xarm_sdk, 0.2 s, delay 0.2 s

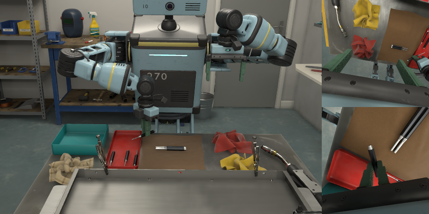R 373 -85 62, 0 0 -100, 71 70 0, 12. L 450 211 329, 0 0 -100, 0 -100 0, 110. Base. Camera 1607 13 659, -93 -3 -36, -3 100 1
right.set_servo_cartesian([373.2, -85.2, 62.5, 179.9, 0.2, 134.7])
right.set_gripper_position(90)
left.set_servo_cartesian([449.6, 210.6, 329.0, -179.7, -0.1, 0.0])
left.set_gripper_position(850)
base.move(0.0, 0.0, 0.0)

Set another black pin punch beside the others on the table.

right.set_servo_cartesian([378.7, -39.7, 63.2, 179.6, -0.1, 117.8])
right.set_gripper_position(0)
left.set_servo_cartesian([449.5, 210.3, 329.0, -179.7, -0.1, 0.0])
base.move(-0.1, -0.1, 0.0)
